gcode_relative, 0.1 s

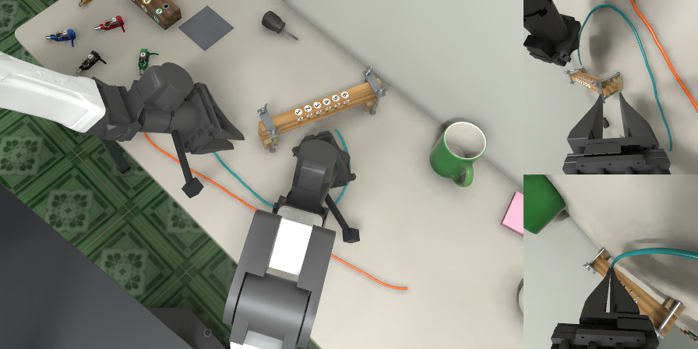R 601 -141 52, 88 20 -44, -45 66 -60, 2. L 479 31 103, 66 -35 -67, -56 37 -74, 29. Camera 177 -268 941, 31 24 -92, 62 -79 0

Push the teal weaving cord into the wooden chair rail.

T1 G91 G1 X2.5 Y4.4 Z-0.4 A-0.2 B-0.1 C0.5 S0.0
